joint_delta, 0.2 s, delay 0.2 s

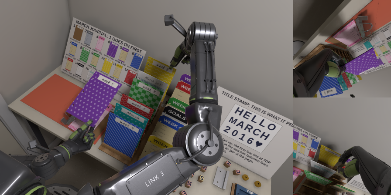R joints 97 35 -73 62 78 -80 32, 649 -231 356, -10 20 -97, 99 -3 -11, 16, tips 15 31 124, 23 62 125, 7 62 125, -10 40 66, -21 39 60. L joints 0 6 -67 114 120 69 69, 377 -40 131, 94 -6 33, -32 14 94, 0, tips 14 -41 124, 24 -51 126, 6 -52 125, -10 -43 56, -22 -42 51. Torso joints 462. Base. Camera 62 -296 824, 62 13 -77, 42 -89 19

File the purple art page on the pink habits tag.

R483457505294477599307501t500500500i500500500m500500500r500500500l500500500 L496451546514653573427501t505466480i495520490m498517490r500500500l501501501 T499 B500500500
